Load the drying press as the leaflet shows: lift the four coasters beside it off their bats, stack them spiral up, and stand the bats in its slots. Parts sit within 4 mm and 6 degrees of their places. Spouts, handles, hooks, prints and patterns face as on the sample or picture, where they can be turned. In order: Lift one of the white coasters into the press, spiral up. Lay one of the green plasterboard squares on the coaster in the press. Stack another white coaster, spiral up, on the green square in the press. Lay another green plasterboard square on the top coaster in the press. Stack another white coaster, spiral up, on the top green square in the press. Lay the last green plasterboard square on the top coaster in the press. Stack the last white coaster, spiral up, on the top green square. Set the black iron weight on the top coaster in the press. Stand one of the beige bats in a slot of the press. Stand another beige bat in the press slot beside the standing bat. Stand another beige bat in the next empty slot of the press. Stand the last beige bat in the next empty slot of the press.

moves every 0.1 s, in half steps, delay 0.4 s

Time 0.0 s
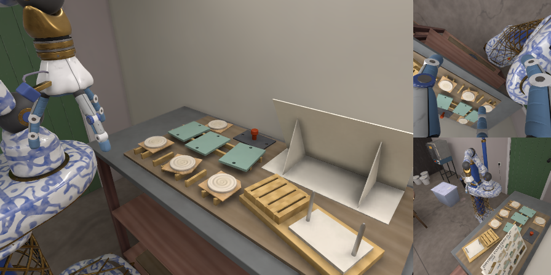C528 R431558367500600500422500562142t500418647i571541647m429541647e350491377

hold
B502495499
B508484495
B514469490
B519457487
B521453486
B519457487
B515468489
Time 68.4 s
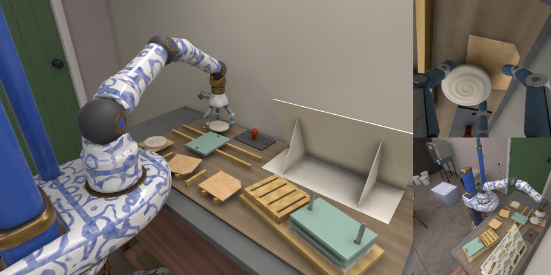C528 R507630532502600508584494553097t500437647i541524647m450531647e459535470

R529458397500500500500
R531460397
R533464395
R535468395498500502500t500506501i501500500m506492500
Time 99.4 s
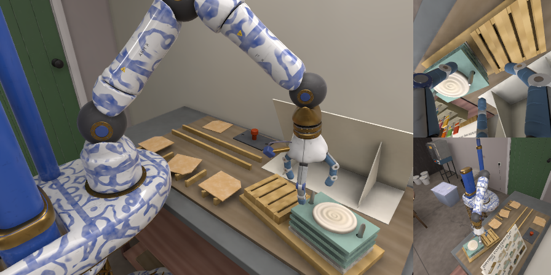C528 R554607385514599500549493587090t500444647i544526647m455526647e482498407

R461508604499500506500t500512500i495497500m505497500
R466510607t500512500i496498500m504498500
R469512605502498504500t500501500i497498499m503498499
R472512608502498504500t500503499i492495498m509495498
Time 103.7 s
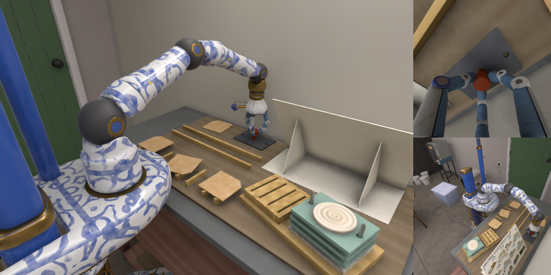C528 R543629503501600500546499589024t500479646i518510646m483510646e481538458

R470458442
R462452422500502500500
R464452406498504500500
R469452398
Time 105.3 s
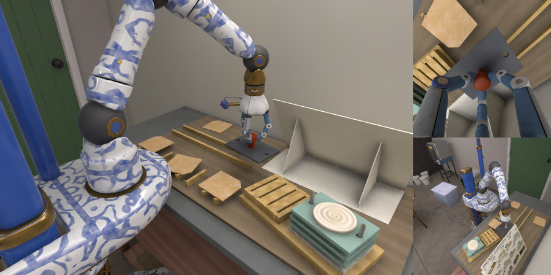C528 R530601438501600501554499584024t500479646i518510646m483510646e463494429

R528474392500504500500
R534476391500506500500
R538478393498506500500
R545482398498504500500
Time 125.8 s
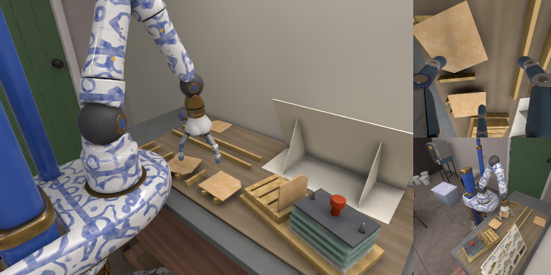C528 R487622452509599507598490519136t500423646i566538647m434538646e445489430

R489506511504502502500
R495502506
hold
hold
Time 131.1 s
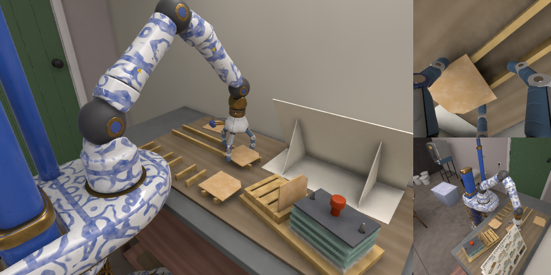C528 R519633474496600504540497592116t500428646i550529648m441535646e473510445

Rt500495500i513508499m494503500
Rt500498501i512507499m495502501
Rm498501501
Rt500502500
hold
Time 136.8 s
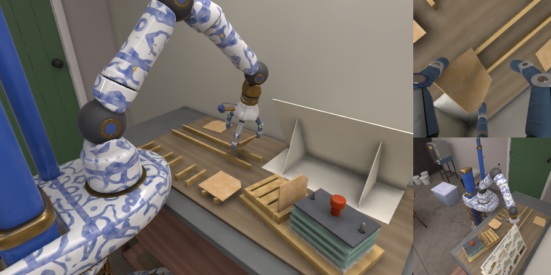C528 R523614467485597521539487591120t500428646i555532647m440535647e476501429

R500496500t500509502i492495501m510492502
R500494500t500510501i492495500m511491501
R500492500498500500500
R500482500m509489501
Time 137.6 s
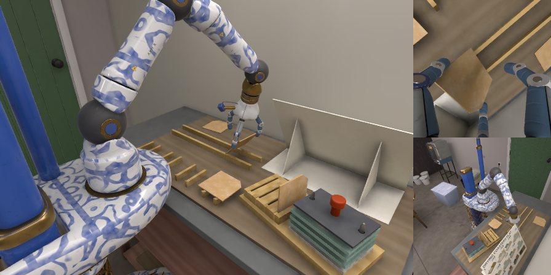C528 R523613467485597520539487591110t500430647i545526647m443537647e476501429

R513480457494500497500t500504501i505503500m502492501
R516482441491502493500i505503500m502494501
R519482434485504488500i502501500m504493501
R522482424478506484500t500509501i497498500m509491501e470484497
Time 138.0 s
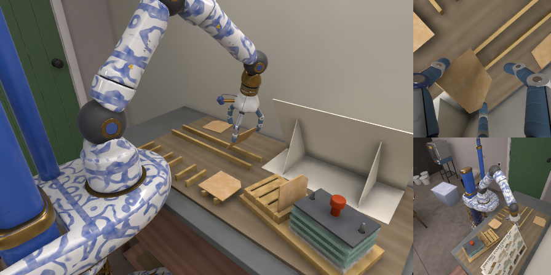C528 R524606466487597518540488591111t500429646i545526647m443536647e472498428

R525482416474506481500t500510501i495497500m510490501
R526486406470506477500m510490501
R529486397467508472500
R529490395465508472500m509489501
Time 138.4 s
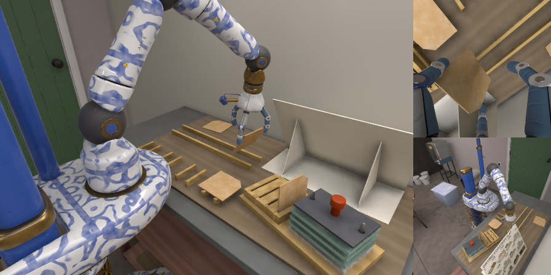C528 R527603453494599511541493591115t500429646i550529647m441535647e469495424

R529494399465508472500
R526500404469506475500t500507501i502501500m506490501
R525506412474504477500t501506501i503502500m504491501
R523512420480504482500t501504501i505503500m503493501
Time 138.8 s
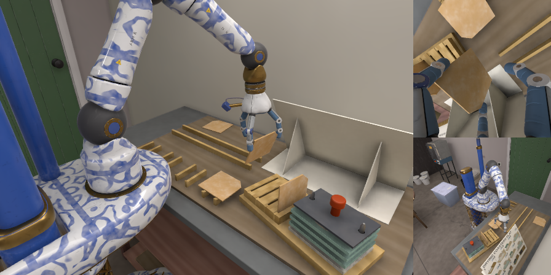C528 R533599432511599490546504589111t500430646i545526647m443536646e463491423

R520518430482504484500m503494501
R514520447487504489500t500505501i502501500m505493501
R509518469493502493500t500509502i497498500m509491502
R506518485i495497500m510490502
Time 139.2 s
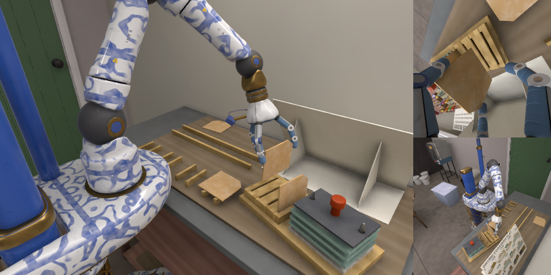C528 R539600412526592470551513585113t500429646i547527647m442536646e460491425

R503518494498500498500t500509501m510490501
R500518500m510489501
R500516500m509489501
R500516500
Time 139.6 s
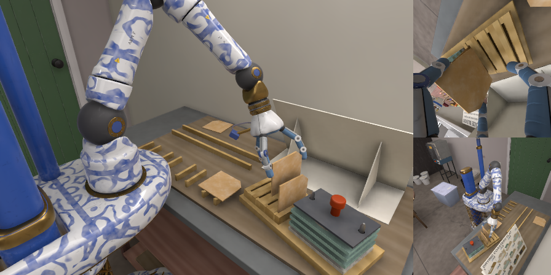C528 R542603402531588463553516583113t500430647i548528647m442536646e463494429

R498514500t501507501i502501500m505490501
R498508500t501505501i504502500m503492501
R500502500i505503500m503493501
Rt500504501i505503500m503494501
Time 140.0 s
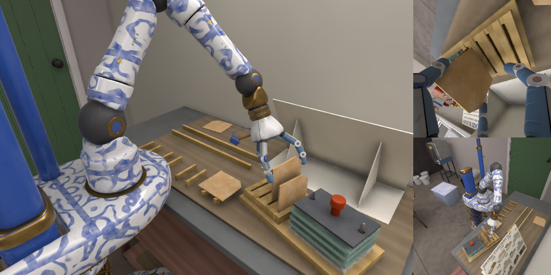C528 R542607402532587463553516583110t500429646i545526647m443536646e465496431

Rt500507501i500500499m507492501
R500500502t500510501i495497499m510490501
R498502504i495497500
R495504508
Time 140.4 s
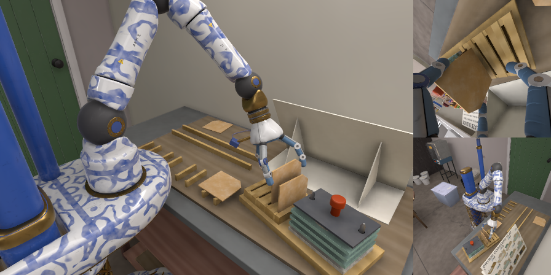C528 R542609402532587463553516583114t500429646i549528648m441535646e466497432

R493504509t500508501m508489501
R495506510t500506501i502501500m505490501
R497512506t501505501i503502500m504491501
R498516502t501505501i505503500m503493501
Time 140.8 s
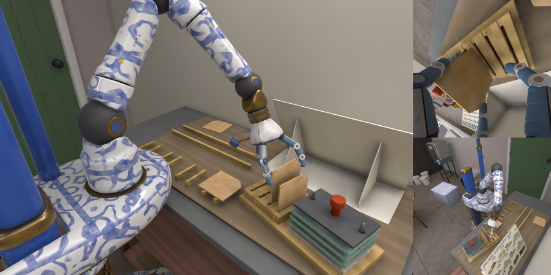C528 R542609402532587463553516583111t500430646i546526647m443536646e466497432

R496512498t500504501i505503500m503494501
R496506498498500502500i503502500m504494501
R500506498495500508500t500508501i497499500m508491501
R506508503495500512500t500510502i494497500m510490502
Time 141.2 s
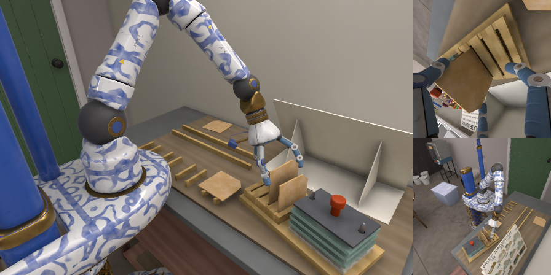C528 R541611404532587463553516583113t500429646i547527647m442535646e465498434

R506512501501500512500
R504514502507500509500
R504514500511500507500m509489501
R504514502511500507500t500507501m507492501
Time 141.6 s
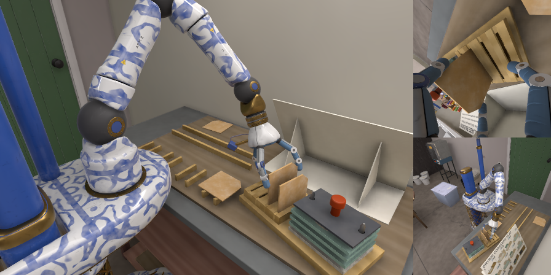C528 R541613404529587461553519583114t500429646i549529647m442535646e467499435

R500510502508500505500t500502500m502497500
R498504504t500499500i501501500m499500500
Ri502501500m499500500
R498500504t500498500i503502500m498501500
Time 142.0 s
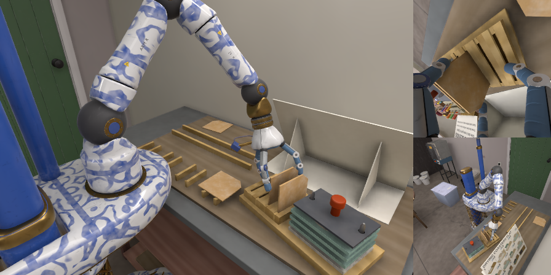C528 R542616404523591465552519583111t500429647i545526647m442536647e472500432

Rt500498500i503502500m498501500
Rt500496500i507504500m495502500
Rt500493500i515509499m492503500
Rt500497500i516509499m494501500
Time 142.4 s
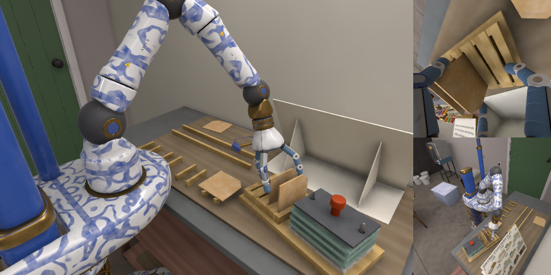C528 R541617405522592467551518584114t500428646i546527647m441537646e473500430

Rt500501500m498499500
Rm502498500
R500494500t500500501i504502500m500500501
R500482500502500502500t500499500
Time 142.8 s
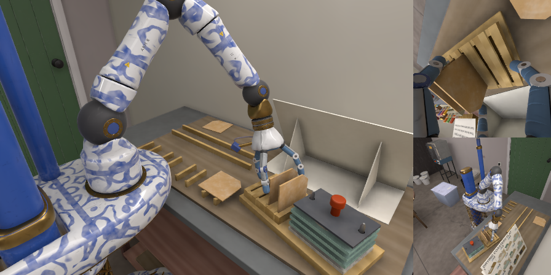C528 R541617405522592467551518584132t500421646i557533647m434540646e473500430

R500466500502498502500
R498448500504498502500e474474479
R494446501504498504500
R487464507
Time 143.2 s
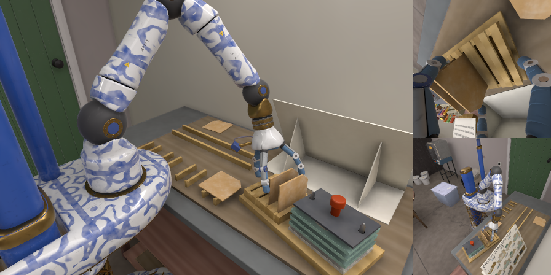C528 R541616405522592467551518584138t500423647i566539647m433539647e473500430

R477486512502498502500t500502500
R460498520506498505500t500506501i494497502m505497502
R445508526509496509500t500501500i500499500m500499500
R434520531515492514500t500503501i496497501m504498501
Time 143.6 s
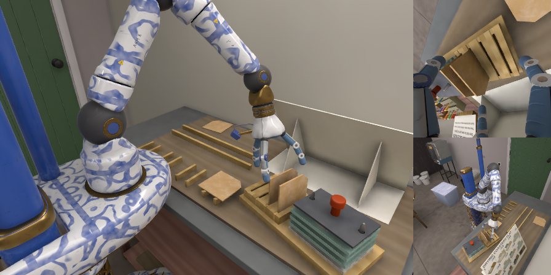C528 R540607405520593470550517585139t500423647i567539647m432539647e468495425

R424532536520490518500t500506501i492495502m508495502
R415540539528486523500
R413546539529486525500t500496499i504502498m497502498
R418546537530486523500
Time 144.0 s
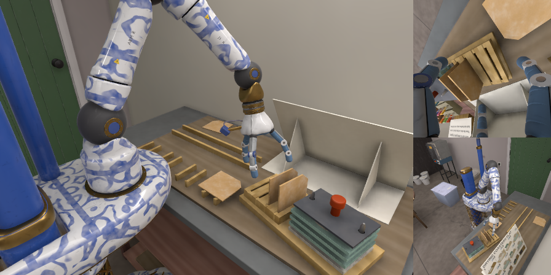C528 R531607410517595475547515587134t500426647i565537648m434538648e463491423

R424548536526488519500
R430548533524490517500i503502499
R441546528519492512500t500499500
R458534520513494507500
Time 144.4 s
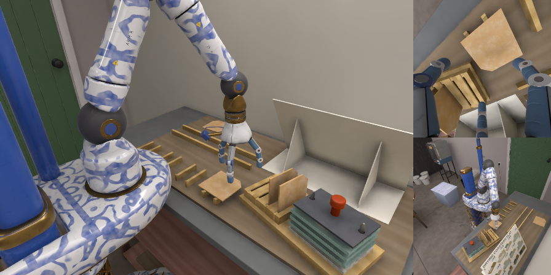C528 R513616419503600493537505593126t500428647i561535648m438536648e463489416

R475522511508496505500
hold
R498502502502500502500
hold
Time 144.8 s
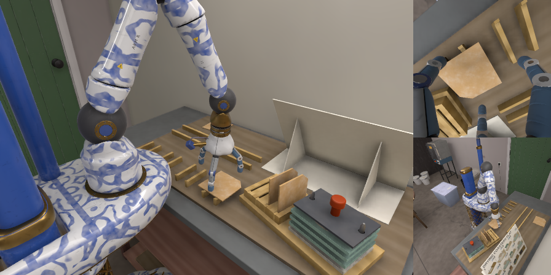C528 R499626425493599507530495595136t500424647i566538646m434538647e468490412

hold
R500508500
R500516500
R502520500
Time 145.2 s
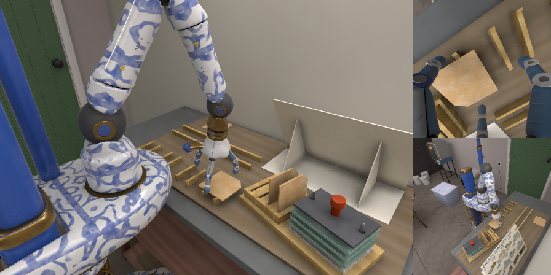C528 R497628427491599510529493596137t500424647i566538646m434538647e471492411

R500520500t500504500i497499500m502498500
R500512500t500509500i492496500m507495500
R502504498t500512500i489494500m510494500
Rt500509500i496497500m509495500
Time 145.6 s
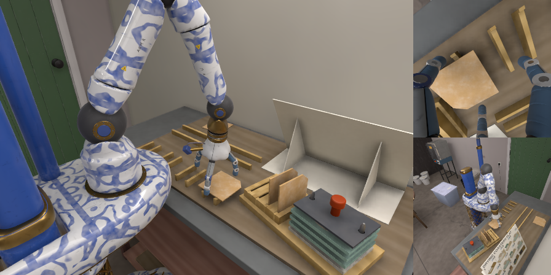C528 R497630427491599510529493595137t500424647i566538646m434538647e473493411

Rt500495500i496497500m498500500
R500500498t500498501i497498501m504495502
Rt500503501i492496501m509492502
R502500498t500507501i492496501m511493502
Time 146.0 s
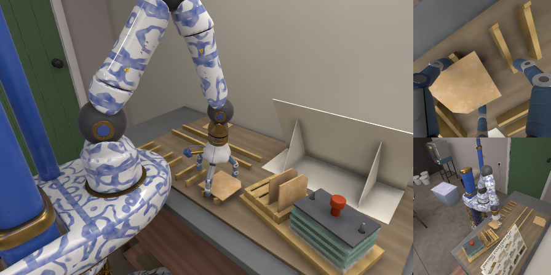C528 R497633426491599510529493595121t500431646i557533647m440536646e476494411

Rt500510501i491495500m511493501
Rt500510501m509491501
hold
R498498500t500508501m507488501
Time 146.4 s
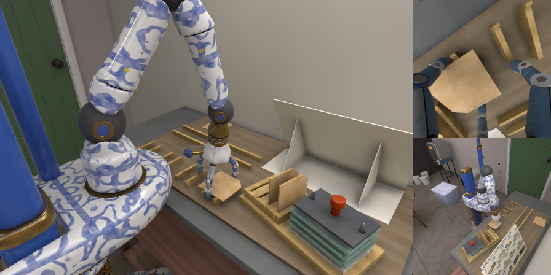C528 R497633426491599510529493595117t500428647i552530647m442535647e476494411

R500490500
R502482502502502498500
R506480515t500507501i501501500m506489501
R515482530500502500500t500506501i503502500m504491500
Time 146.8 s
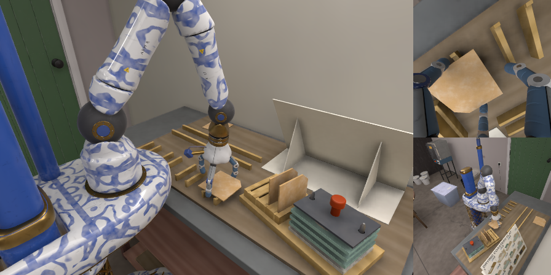C528 R498633426491599510529493595110t500430647i545526647m444537647e476494411

R528482553t500505501i504502500m503492500
R540478575500504500500i504502500m503494501
R547480589500506500500
R550486598500508500500t501507501i499500500m507492501
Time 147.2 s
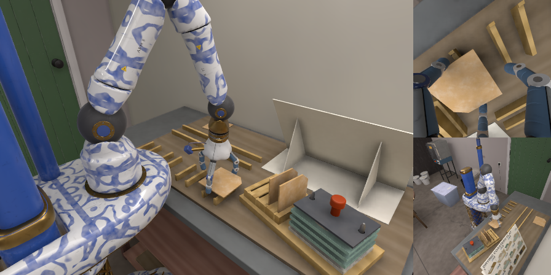C528 R498629428492599511530492595111t500429646i546527647m443535647e473493411

R552494600500508500500t501508501i496498500m510490501e510530559
R552500598500508500500t501509501m511489501
R547512591502506498500i497498500
R542522579502506498500m509489501
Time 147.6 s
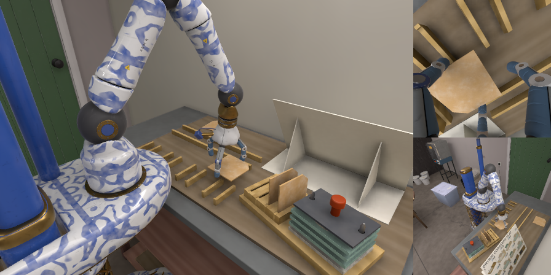C528 R507625444492599510533493594115t500429647i549529647m441535646e472494419

R530520556t501508501i500499500m507490501
R518514534t501507501i502501500m506491501
R508508515t501505501i504502500m504492501
Rt501504501i505503500m503494501
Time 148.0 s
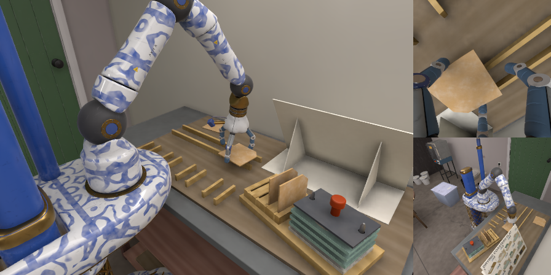C528 R517626464492599510538493592111t500429646i546527647m442535646e475502431

Ri504503500
Rt500506501i500501500m506493501
Rt500509501i496498500m509491501
Ri495497500m510490501
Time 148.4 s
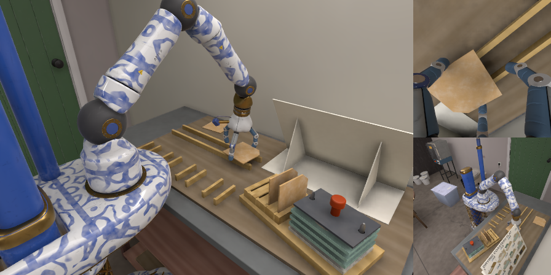C528 R521629471492599511539493592114t500429646i548528647m442535646e478507436

R500502500500502500500i496497500
R500508500
R500514502498502500500m508490501
R500516502498502500500t501507501i501501500m506490501
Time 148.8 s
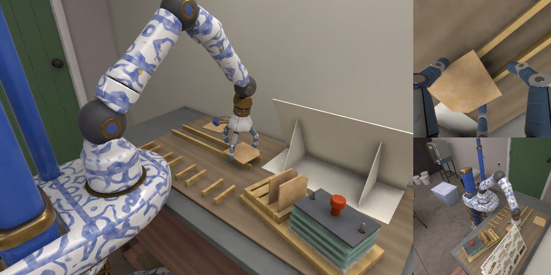C528 R521629471493599511539493592113t500429646i548528647m442535646e478507436

R500512502498502500500t500504501i501501500m503495501
Rt500501500i501500500m501500500
Rt500499500i501500500m499501500
Rt500498500i501501500
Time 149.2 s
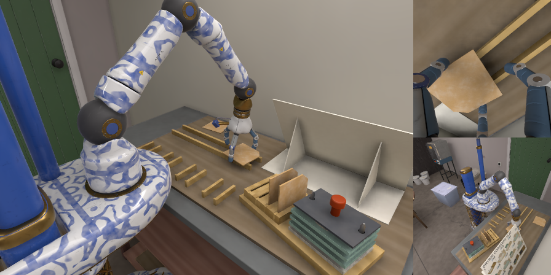C528 R521631471493599511540493591111t500429646i545526647m442535646e479508436

Rt500498500i502502500m498500500
Rt500498500i503502500m498501500
Rt500494500i512506500m493503500
Ri518510500m491503501
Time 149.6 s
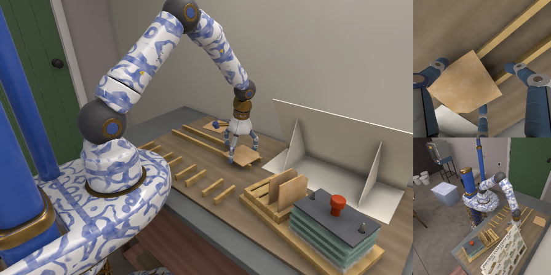C528 R521632471493599510541494591114t500428646i546527647m441537646e479509437

Rt500497500i516509499m495501500
Rt500502501
Ri503502499m501499500
hold
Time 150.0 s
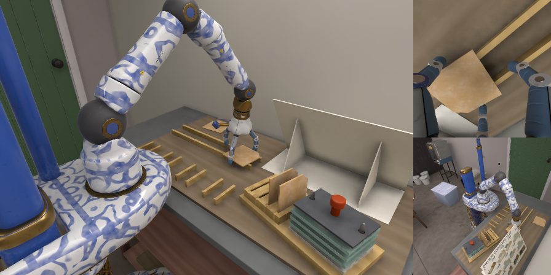C528 R521632471493599510541494591127t500422646i554531648m436539646e479509437

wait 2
R500492500t500498500i502501500m499500501
R500484498502500500500t500501500i499500500m502499501
R503478494504500502500i499500500m501499500
R507474489506500505500
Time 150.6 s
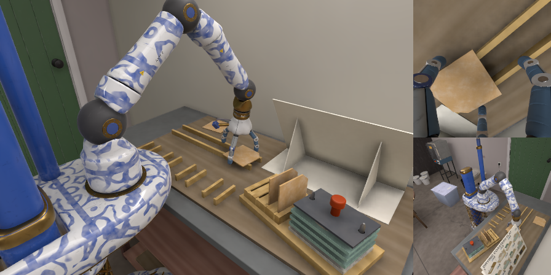C528 R521632471493599510541494591138t500423647i566538647m433539646e479509437

R514476481509500507500
R517480476513498509500
R517494476513498507500
R514504481510498505500
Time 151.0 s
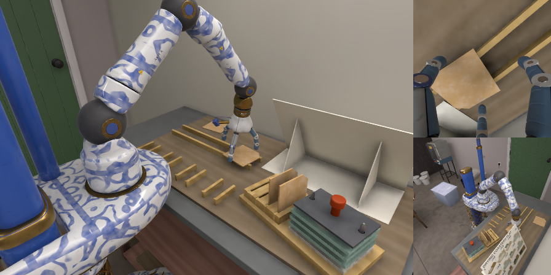C528 R521629470492599512541492591136t500424647i566538647m434538647e479508436

R505506490
hold
R500500500
hold
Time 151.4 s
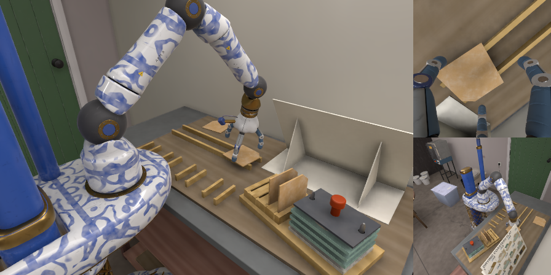C528 R524626466487597520540487591136t500424647i566538647m434538646e483506428

R500502500
R500506500500500502500
R500514498500498502500
R502518498
R500518500t500502500i498498500m503498500
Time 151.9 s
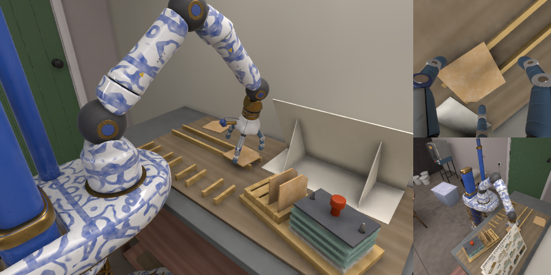C528 R525627465486597520540487591136t500424647i566538647m434538646e484507427

R500512500t500507500i493496500m508496500
Rt500511500i490494500m511494500
R500502500t500509500i491495500m504498500
R500502500t500497500i502501500m500498501
